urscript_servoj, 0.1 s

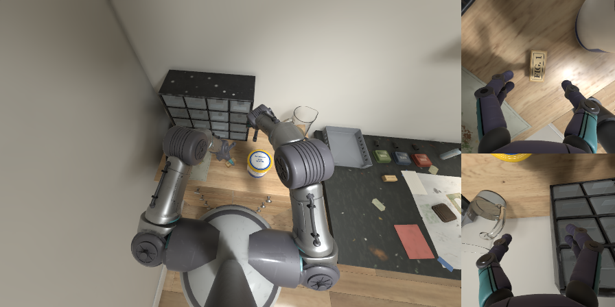R joints 140 -15 15 79 -24 -35 -49, 461 -56 1037, 49 -8 -87, 6 100 -6, 65, tips 0 -38 96, 8 38 97, -8 38 97. L joints 123 -10 13 96 5 -13 56, 375 56 876, 19 -18 -97, -69 -72 0, 58, tips 0 35 96, 8 -34 97, -8 -34 97. Torso joints 339. Camera 44 8 1559, 47 5 -88, 12 -99 0
servoj([2.4408, -0.2693, 0.2656, 1.3785, -0.4220, -0.6055, -0.8510]) # right
rq_move(57) # right
set_thumb([0.000, -0.038, 0.096]) # right
set_index([0.008, 0.038, 0.097]) # right
set_middle([-0.008, 0.038, 0.097]) # right
servoj([2.1456, -0.1709, 0.2328, 1.6793, 0.0924, -0.2319, 0.9719]) # left
rq_move(78) # left
set_thumb([0.000, 0.035, 0.096]) # left
set_index([0.008, -0.034, 0.097]) # left
set_middle([-0.008, -0.034, 0.097]) # left
set_torso([0.339])

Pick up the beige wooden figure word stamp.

servoj([2.4401, -0.2687, 0.2656, 1.3775, -0.4220, -0.6062, -0.8515]) # right
rq_move(56) # right
set_thumb([0.000, -0.039, 0.096]) # right
servoj([2.0830, -0.1909, 0.2225, 1.6165, 0.0955, -0.2308, 0.9759]) # left
rq_move(106) # left
set_thumb([0.000, 0.029, 0.096]) # left
set_index([0.008, -0.030, 0.097]) # left
set_middle([-0.008, -0.030, 0.097]) # left
